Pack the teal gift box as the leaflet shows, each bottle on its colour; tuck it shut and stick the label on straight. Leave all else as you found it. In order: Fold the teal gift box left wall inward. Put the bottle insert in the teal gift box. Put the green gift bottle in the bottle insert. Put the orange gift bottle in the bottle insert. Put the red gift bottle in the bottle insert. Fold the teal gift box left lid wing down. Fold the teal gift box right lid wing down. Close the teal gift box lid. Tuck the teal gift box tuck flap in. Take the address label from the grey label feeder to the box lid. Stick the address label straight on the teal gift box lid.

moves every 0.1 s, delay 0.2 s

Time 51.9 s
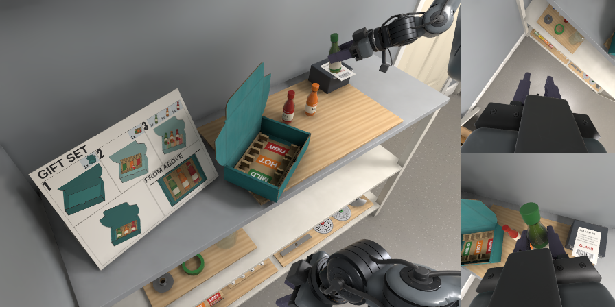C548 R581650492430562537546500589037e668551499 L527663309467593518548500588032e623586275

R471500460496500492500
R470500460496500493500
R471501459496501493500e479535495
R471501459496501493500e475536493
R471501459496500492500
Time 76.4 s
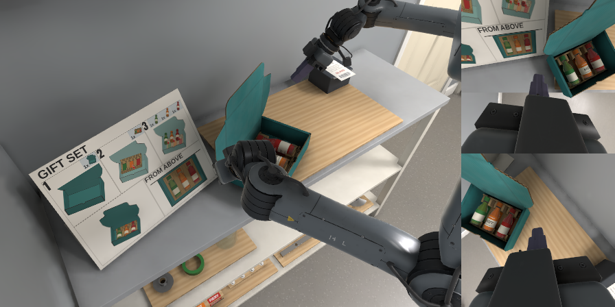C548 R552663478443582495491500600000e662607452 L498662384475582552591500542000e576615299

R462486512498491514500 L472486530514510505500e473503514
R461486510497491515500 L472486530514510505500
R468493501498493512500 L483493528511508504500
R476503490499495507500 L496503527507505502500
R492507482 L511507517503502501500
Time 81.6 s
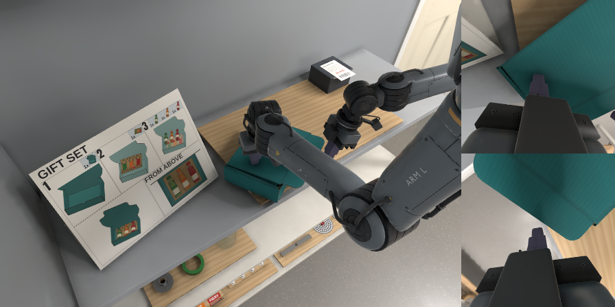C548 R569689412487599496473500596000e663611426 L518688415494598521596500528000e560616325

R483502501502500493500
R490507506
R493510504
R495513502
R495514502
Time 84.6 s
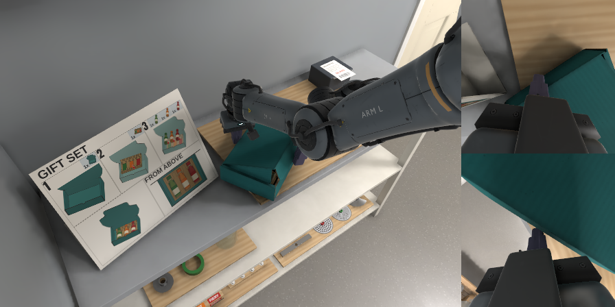C548 R548690416480598494472500596000e647616420 L505694441494598518596500528000e543601358

L493497504
R498500502 L496483500
L502469491
L510471476500500500500
L516478467501500500500
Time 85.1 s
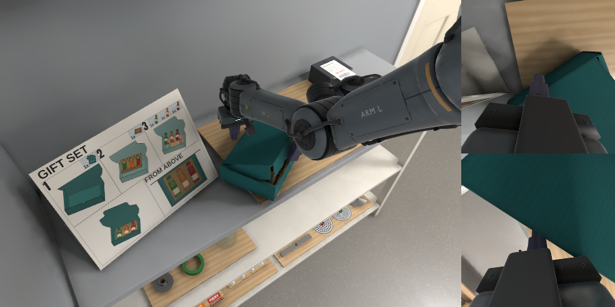C548 R546689417477597493472500596000e647616419 L504687441495598518596500527000e544604354

L519482462501500500500
L520482463501500500500
L519483463501500500500
L518484465501500500500
L511490478
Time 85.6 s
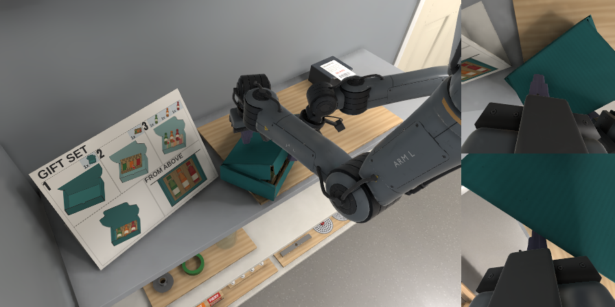C548 R546689417477597493472500596000e647616419 L514675421495598520596500527000e559615332

L503497493
hold
hold
hold
hold
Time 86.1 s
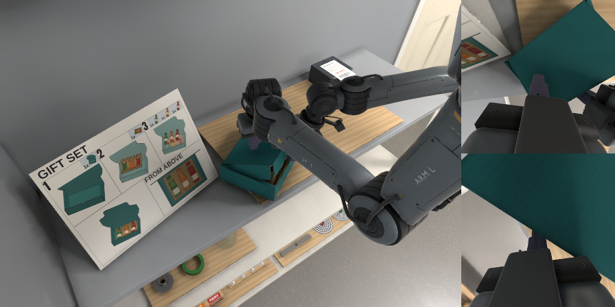C548 R546689417477597493472500596000e647616419 L517673415495598520596500527000e564617327

hold
L503508497500499501500
R499499502500498501500 L506516495500498501500
L507518494500498500500
R500500501 L506515497
L506518497
R499497501 L507521496
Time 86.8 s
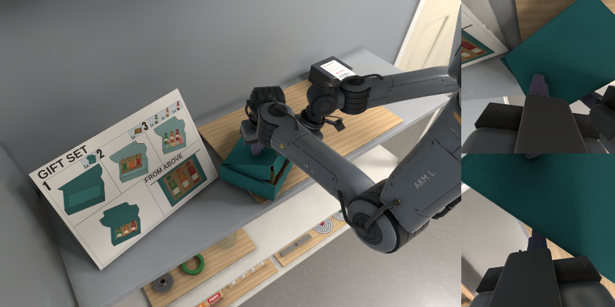C548 R547690417478597493470500596000e647615419 L518678414493598521596500530000e563617323

R503496499 L505519497
R508494499500500502530 L505517498
R519489502502500505500 L506515499
R531486507505500508500 L507511500
R535491522510500508500e543484535 L509508502
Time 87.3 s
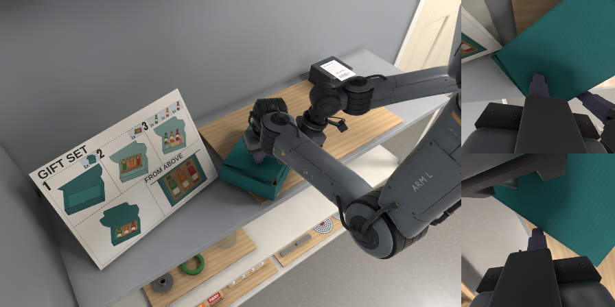C548 R549688416476597493471499596000e654614421 L521686413493598520596500530000e561617321

R532497539515500506500 L510507503
R529500547517500505500 L508506503
R529500547518499505500 L508506503
R531500546518499504500
R531499547518500504500 L504502501
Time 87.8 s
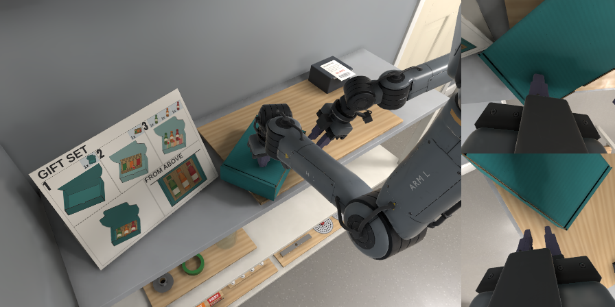C548 R567685433464592516472473592030e670605444 L524690414493598520595501530000e561617321

R531499547519500504500 L499494501
R531499546519500504500 L492484503
R529498546518500504500 L486478512501501500500
R528497546518500505500 L487479522501502500500
R530498546519500505500 L490482531501503500500
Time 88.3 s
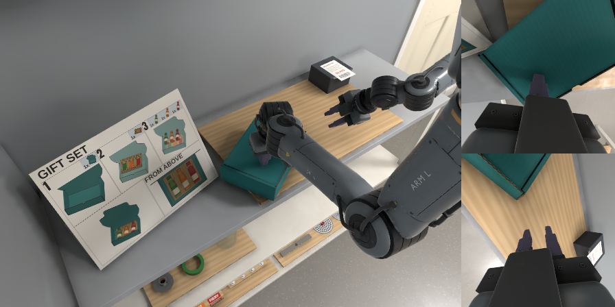C548 R584684459457578546474441577030e678596454 L523685415494598520596500529000e561617324

R530498545519500504500 L491484536501504500500
R530497545518500504500 L492485538502505501500
R530496545518500504500 L493486536502504501500
R530497543518500504500 L496491522501502500500
R529497543518500505500
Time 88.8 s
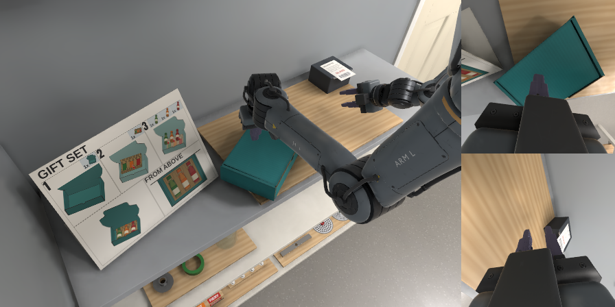C548 R600682484451554569480416551030e682592456 L517676433494597524598500522000e555613340

R530497542518500505500
R528497539516500504500
R517498524510500502500
R505499508
hold
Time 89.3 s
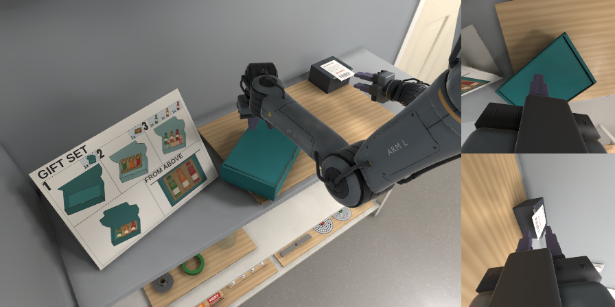C548 R616681507447525581487403521030e680596453 L517675437495597524598500521000e555612342

hold
hold
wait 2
R496510513505501503500e483519485
R492520525510501506500e461537470
R487518524507501505500e459531477
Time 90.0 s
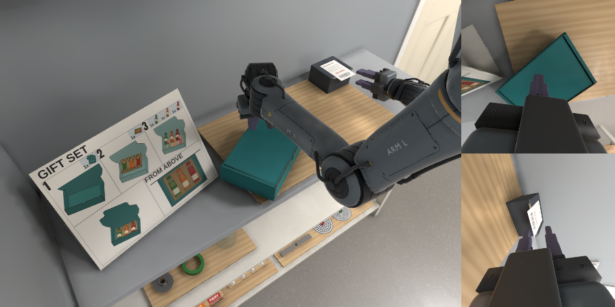C548 R616681508447523582487403519030e677599450 L517675437495597524598500521000e555612342

R488511520e471516494
R493504515501500501500e484506502
R498501506
R500501500
R500500500500500499470
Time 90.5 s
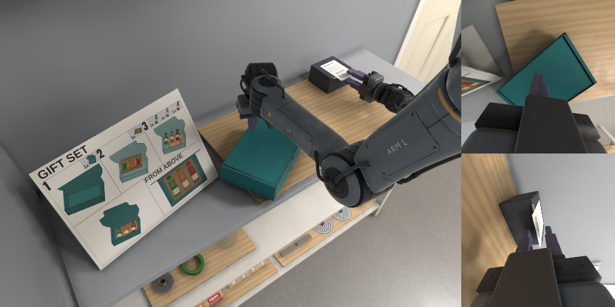C548 R611687519447512584494401510030e663608445 L517675437495597524598500521000e555612342

hold
R500500500
hold
hold
hold
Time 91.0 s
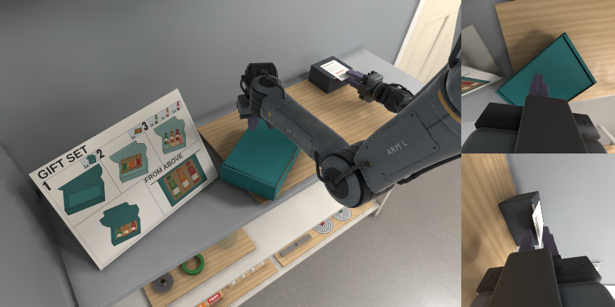C548 R611688519447512584493401510007e663608445 L517675437495597524598500521000e555612342

hold
hold
R505496492
R511489484
R516485477
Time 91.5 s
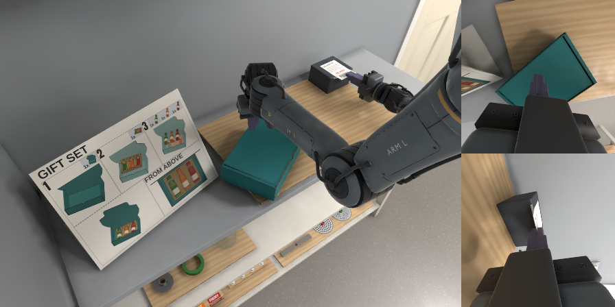C548 R611687519447511584494401509000e665608445 L517675437495597524598500521000e555612342

R513483480499500500500
R509483482e523486495
R506484480e520489490
R493489472501497501500
R478494467501495501500e504501487
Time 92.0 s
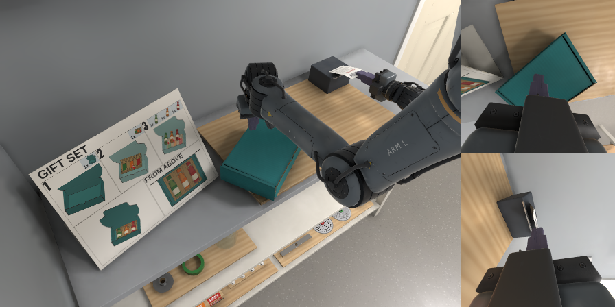C548 R618678508447513584493401511000e679599443 L517674437495597524598500521000e555612342

R467498464500494500500e499505483
R464500464501493500500
R462501464501493501500
R461501464500493501500
R461501463500493500500
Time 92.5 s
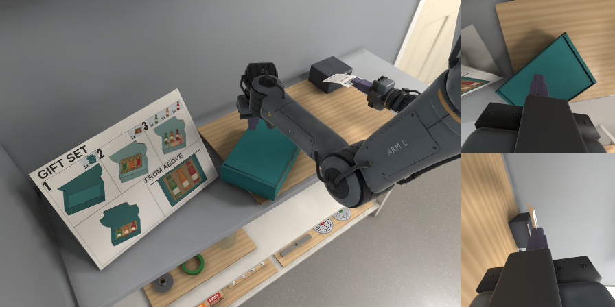C548 R603676489439512578493401509000e678602436 L517675437495597524598500521000e555612342

R463501463500493500500
R462501463500493501500
R461501464501493501500
R461502464501493500500
R462502463500493500500
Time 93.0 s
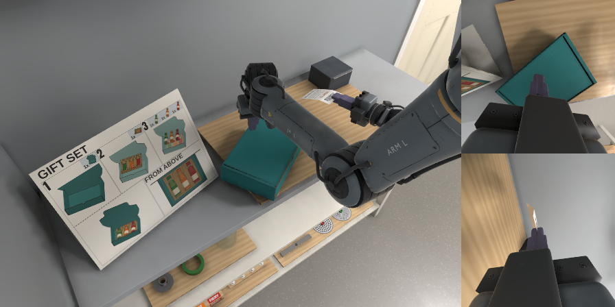C548 R582676469429511570493401508000e669608430 L517675437495597524598500521000e555612342

R463501463500493500500
R463501464500493501500
R463501464500493501500
R462501463500493500500
R462501463500493500500
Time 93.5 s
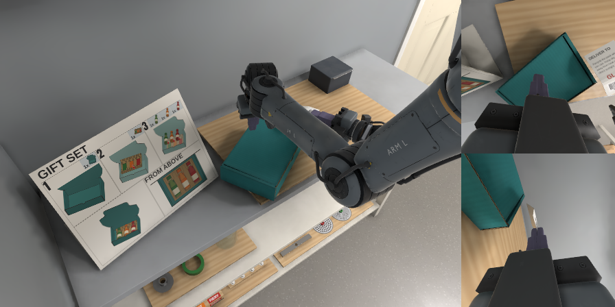C548 R560677449421509560493400506000e658613423 L517675437495597524598500521000e555612342

R462501463500493500500e472507489
R463502463500493500500e470506489
R466501467500494500500
R479500479500496500500
R493500493
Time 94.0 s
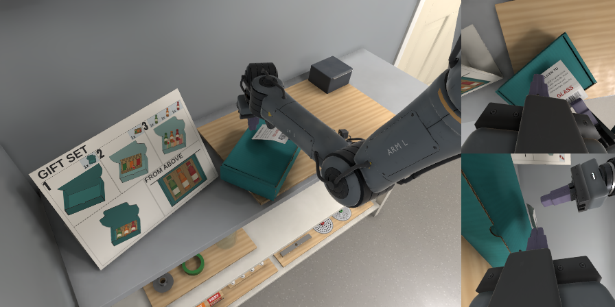C548 R539678428414509550492400505000e643616416 L517675437495597524598500521000e555612342

hold
hold
hold
hold
hold
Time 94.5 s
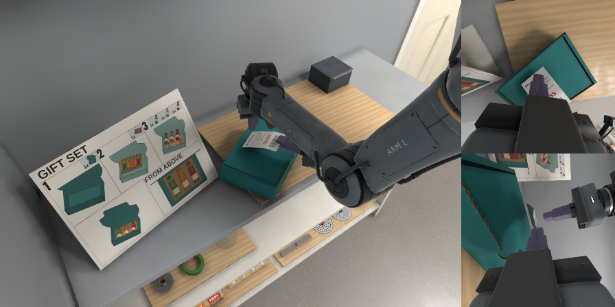C548 R535678425413509548492400504000e641616416 L517675437495597524598500521000e555612342

R500507500 L500506500
R500513499499500498500 L500511500
R500515498498500496500 L499513500500501500500
R502515499497500493500 L500513500
R503514499495500490500 L501513500
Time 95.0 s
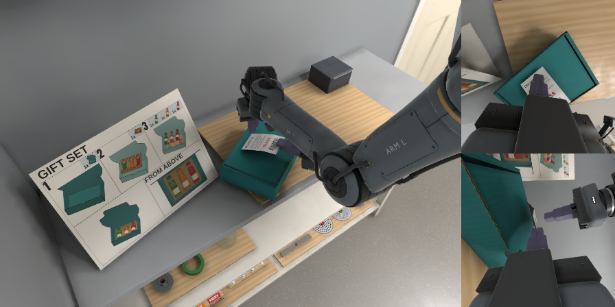C548 R536682425413512547489401506000e639616414 L517678437495597524598500521000e553612342

R503513499493500489500 L501513500
R501508499496500492500 L500513500
R500502500499500497500 L500512500
L500510500
L499509501
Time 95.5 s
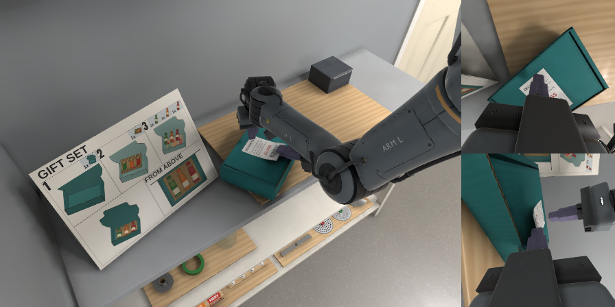C548 R537687424416528546476404513000e643616417 L517686437495597524598500520000e552611343

L499509501
L499508501
R500497499 L500505500
R500495499500500500513
hold
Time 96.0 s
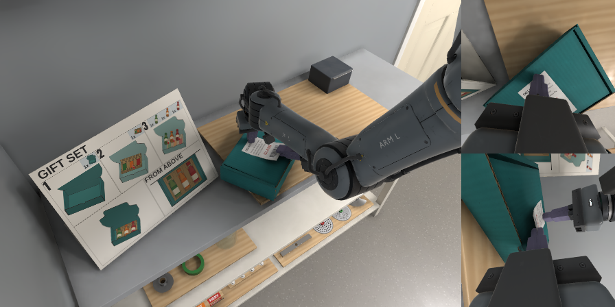C548 R536686424416528546476404513000e643616417 L516689437495597524598500520000e551610344

hold
R501500499
hold
hold
R502500498
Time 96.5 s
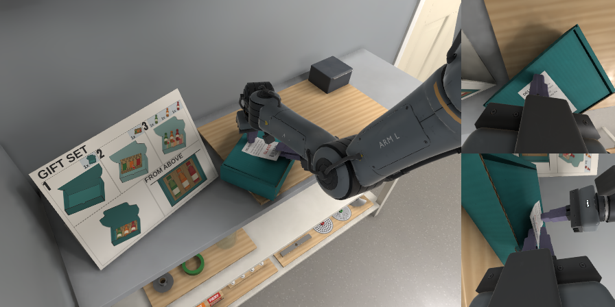C548 R536686424416528546476404513013e643616418 L516689437495597524598500520000e551610344

R508500496
R513500494
R515500493
R517498492500500500527 L501504499
R525494487 L508504495
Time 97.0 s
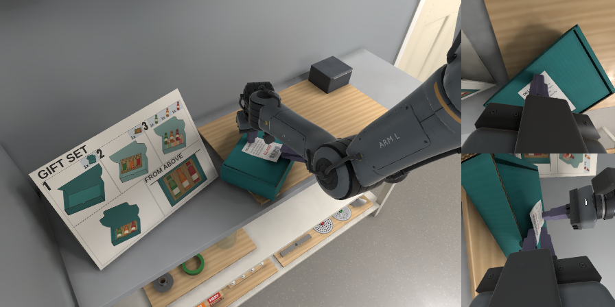C548 R541686422416528546476404513013e647615417 L516689437495597524598500520000e551610344

R534489481500500499540 L517504491
R537483480498500497540 L523505487
R535477482497500495533 L525505487
R531472484496500493500 L524505488
R527472485496500493500 L524505487
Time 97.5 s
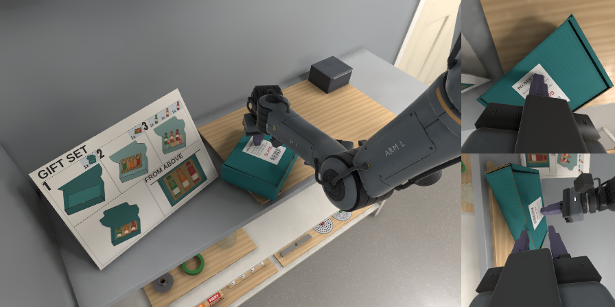C548 R557678413417533545471406516053e663610417 L523689434494597525598500521000e555613338

R517483491498500495500 L525505486
R506495496 L524505486
L523505487
L524505487
L524505487499501499500
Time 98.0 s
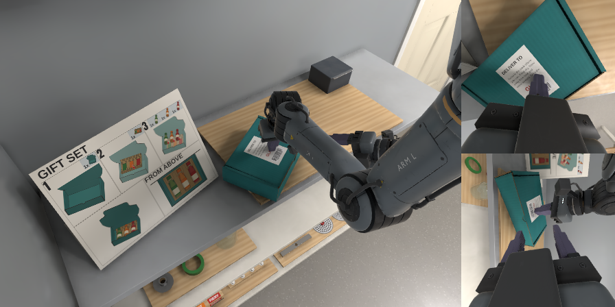C548 R565670409420541544464409519060e671606419 L534689428494597525598501521000e560616329

L522501488499501499540
L511484494499500499540
L494464504500500499540
L482453510500500500540
L482453510500500500540
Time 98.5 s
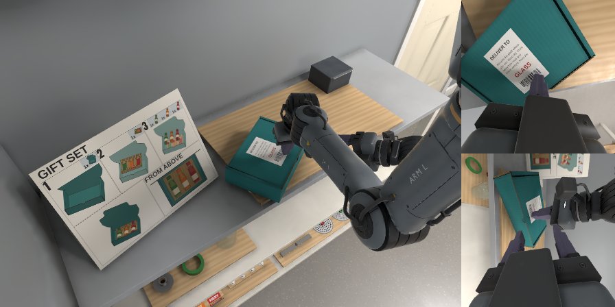C548 R565670408420541544464409519060e671606418 L540682424495597524598500520000e564617324

R501500500 L483455510500500500540
L484458509500500500534
L489474506
L497492502
hold
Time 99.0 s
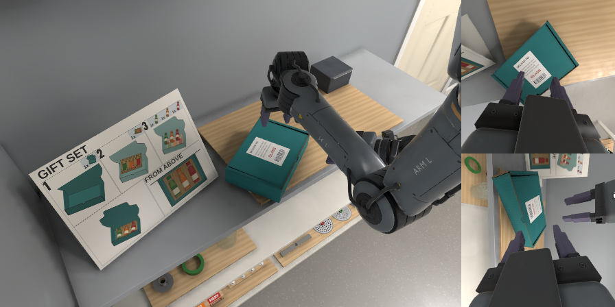C548 R565670409420541544464409519060e671606419 L531660429495597525598500520060e567616333

hold
hold
hold
hold
hold
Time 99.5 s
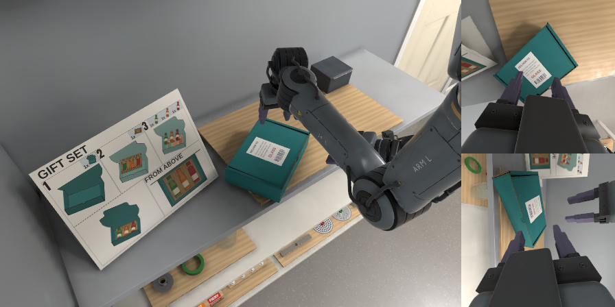C548 R565670409420541544464409519060e671606419 L531660429495597524598500520060e567616333

hold
hold
hold
hold
hold
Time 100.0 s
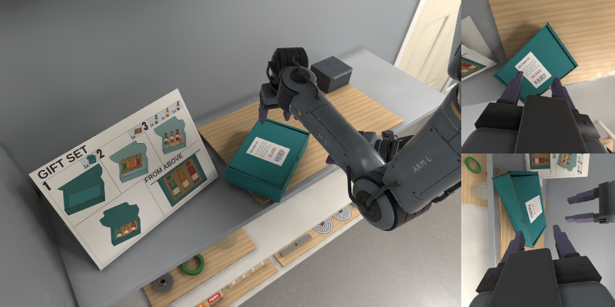C548 R565670409420541544464409519060e671606419 L531660429495597524598500520060e567616333

done
